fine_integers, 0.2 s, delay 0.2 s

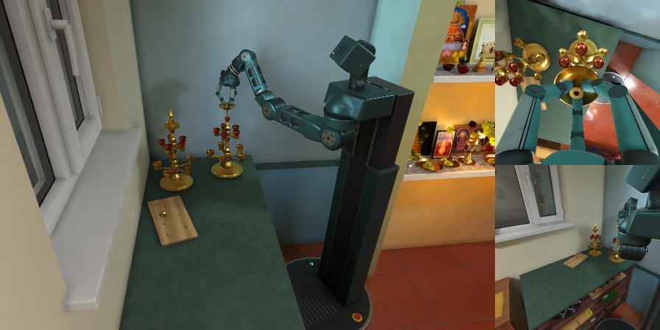R 286 -566 388, 8 -4 -100, -83 55 -9, 18, tips 0 -17 152, 15 8 151, -16 9 152. Base. Camera 947 925 1019, -40 -76 -51, -89 45 3
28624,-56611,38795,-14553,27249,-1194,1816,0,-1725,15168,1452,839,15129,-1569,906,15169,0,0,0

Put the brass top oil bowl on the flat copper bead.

28597,-56578,38355,-14558,27256,-1199,322,0,-528,14569,454,-260,14469,-367,-296,14364,3,0,4
